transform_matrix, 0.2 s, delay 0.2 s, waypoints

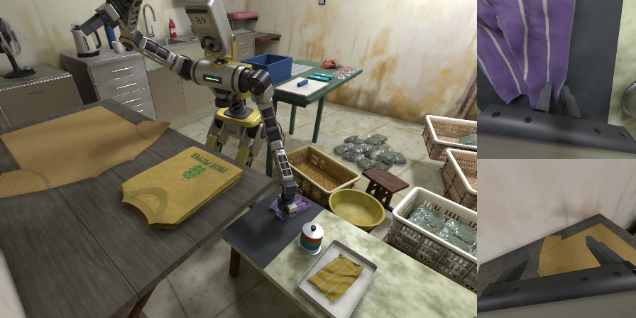R 514 -227 900, 81 -35 -46, -39 -92 1, 110. L 148 458 18, 0 -1 -100, 55 83 -1, 20. Base. Camera 1018 773 1003, -68 -47 -56, -56 83 -2
right matrix: 0.429 -0.392 0.814 0.514 -0.173 -0.920 -0.352 -0.227 0.886 0.010 -0.463 0.900; gripper: 0.110
left matrix: -0.833 0.554 -0.005 0.148 0.554 0.833 -0.007 0.458 0.000 -0.009 -1.000 0.018; gripper: 0.020
base: 0.000 0.000 0.000

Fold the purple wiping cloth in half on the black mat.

right matrix: 0.429 -0.392 0.814 0.515 -0.172 -0.920 -0.352 -0.226 0.886 0.011 -0.463 0.900
left matrix: -0.828 0.560 -0.002 0.144 0.561 0.828 -0.005 0.450 -0.001 -0.005 -1.000 0.014; gripper: 0.009
base: 0.000 0.000 0.001
